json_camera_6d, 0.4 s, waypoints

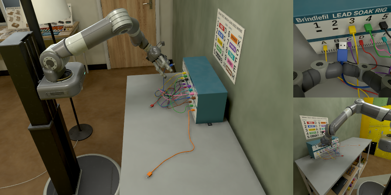R 149 -213 1565, 75 60 29, -16 58 -80, 0, tips 0 -11 159, 30 95 176, 0 9 161, -30 95 176. Base. Camera 893, -5 -83 -55
{"arm": {"position": [0.149, -0.213, 1.565], "rotation": [0.648, -0.546, -0.531, -0.159, 0.585, -0.796], "gripper": 0.000, "thumb": [0.000, -0.011, 0.159], "index": [0.030, 0.095, 0.176], "middle": [0.000, 0.009, 0.161], "ring": [-0.030, 0.095, 0.176]}, "base": [0.000, 0.000, 0.000]}

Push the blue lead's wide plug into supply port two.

{"arm": {"position": [0.193, -0.190, 1.586], "rotation": [0.638, -0.631, -0.443, -0.091, 0.509, -0.856], "gripper": 0.000, "thumb": [0.000, 0.005, 0.148], "index": [0.030, 0.094, 0.176], "middle": [0.000, -0.017, 0.143], "ring": [-0.030, 0.095, 0.176]}, "base": [0.000, 0.000, 0.000]}
